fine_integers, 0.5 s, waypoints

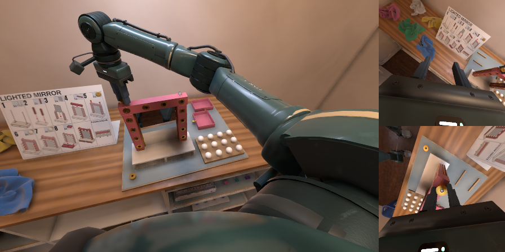R 583 -109 321, 0 0 -100, 93 38 0, 25. L 460 272 491, 70 6 -71, 9 -100 0, 54. Base. Head -35 44. Camera 97 -47 609, 59 -41 -70, -57 -82 0
58250,-10880,32052,-17531,-26051,-14,2494,46038,27203,49150,-28744,-1264,-11836,5415,0,0,0,-6110,7689

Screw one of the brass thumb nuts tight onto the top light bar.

58264,-11018,32058,-21230,-23134,-20,1551,46037,27167,49144,-28740,-1262,-11831,5415,-6,-3,-2,-6105,7688
